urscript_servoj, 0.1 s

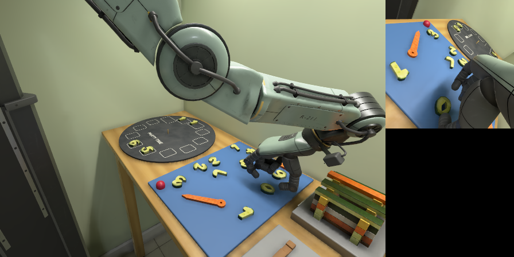R joints -26 34 45 28 -105 -132, 474 288 894, -3 2 -100, -94 35 3, 33, tips 21 20 132, 21 92 134, 8 52 89, -14 48 79. Torso joints 827. Base. Camera 415 -185 1270, -28 85 -44, 95 32 0
servoj([-0.4609, 0.5876, 0.7815, 0.4972, -1.8369, -2.3101])
rq_move(182)
set_thumb([0.021, 0.020, 0.132])
set_index([0.021, 0.092, 0.134])
set_middle([0.008, 0.052, 0.089])
set_ring([-0.014, 0.048, 0.079])
set_torso([0.827])
set_base([0.000, 0.000, 0.0000])

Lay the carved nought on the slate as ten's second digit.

servoj([-0.4658, 0.5897, 0.7804, 0.4880, -1.8332, -2.3042])
rq_move(181)
set_thumb([0.021, 0.020, 0.133])
set_index([0.021, 0.093, 0.135])
